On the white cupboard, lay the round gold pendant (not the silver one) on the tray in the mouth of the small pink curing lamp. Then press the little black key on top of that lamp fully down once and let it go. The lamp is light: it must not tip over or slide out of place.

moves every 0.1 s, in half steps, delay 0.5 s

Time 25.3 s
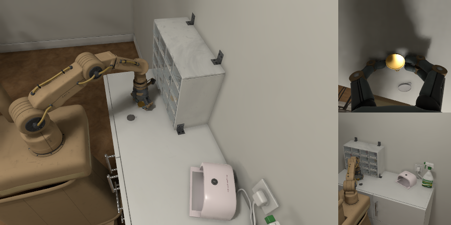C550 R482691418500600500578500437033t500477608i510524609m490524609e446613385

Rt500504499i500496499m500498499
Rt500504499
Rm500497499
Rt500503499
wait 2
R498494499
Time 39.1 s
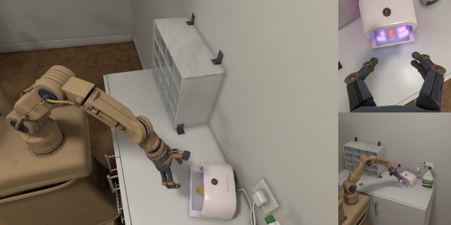C550 R519659319552584489478501402066t500459619i510540620m490540620e443590338

hold
hold
hold
hold
hold
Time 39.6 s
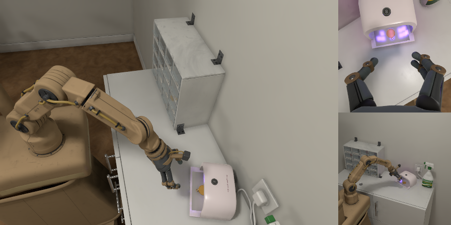C550 R519659319552585489478501402066t500459619i510540620m490540620e443590338

hold
hold
hold
hold
hold
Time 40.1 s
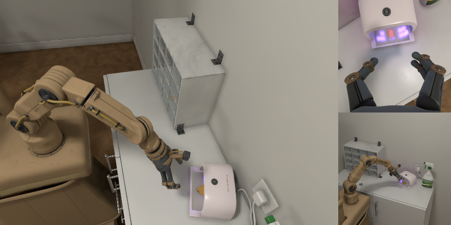C550 R519659319552585489478501402066t500459619i510540620m490540620e443590338

done
